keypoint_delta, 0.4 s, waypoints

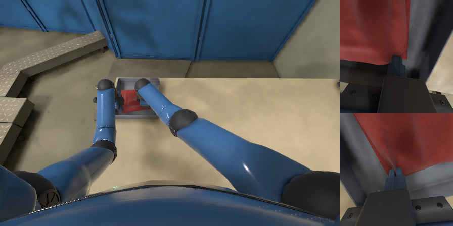R -137 788 508, -5 98 17, 2 -17 99, 3. L -293 793 483, 3 100 6, -2 6 -100, 0. Base. Head 0 60. Camera 1614, 0 87 50, 100 0 0

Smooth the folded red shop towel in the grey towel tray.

R501505500502501494502500503 L499502501499500494499500503 B500500500 E499500
